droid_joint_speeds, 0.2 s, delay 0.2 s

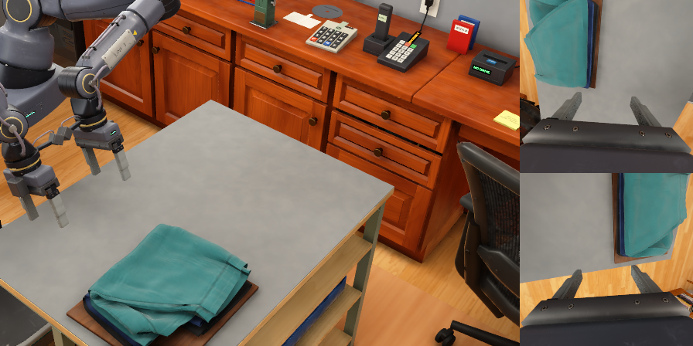R joints -12 42 -6 114 -67 18 -25, 483 -144 189, 31 1 -95, 95 5 31, 90. L joints 20 70 57 110 -102 72 1, 470 50 188, 31 1 -95, -95 -6 -31, 90. Torso joints 584. Base. Camera 1442 -781 1189, -44 65 -62, 80 59 6

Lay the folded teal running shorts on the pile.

done
